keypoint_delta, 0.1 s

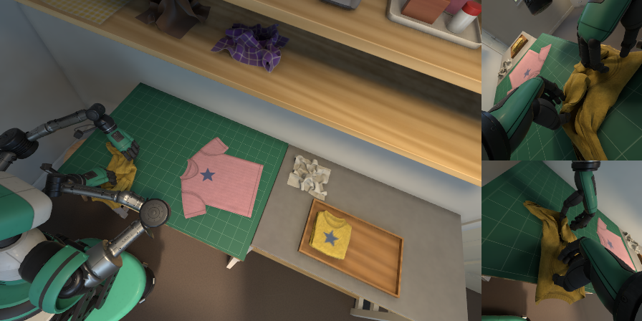R -460 968 391, 0 100 0, 61 0 79, 31, tips 15 24 124, 21 70 125, 4 70 125, -12 69 122, -27 71 109. L -396 964 525, 2 100 -1, -79 2 61, 26, tips 15 -26 124, 21 -67 125, 4 -67 125, -12 -66 122, -28 -68 109. Base. Camera 1007, 10 87 48, 99 -12 0

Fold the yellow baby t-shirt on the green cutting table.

R504487503499501493504500508t500494500i500506500m500505500r500507500l500507500 L495489500496502500510500496t500505500i500495500m500495500r500492500l500493500 B500500500
